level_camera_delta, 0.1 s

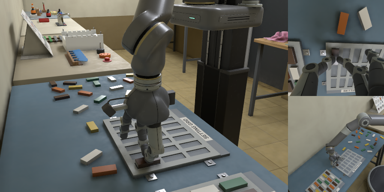R 8 374 581, 0 100 9, -36 -8 93, 1, tips 0 -13 176, 30 97 176, 0 11 179, -30 97 176. Base. Camera 419, 0 37 93, 100 0 0

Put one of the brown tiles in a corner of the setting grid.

R499502499498500500499t500507497i500500500m500488494r500500500
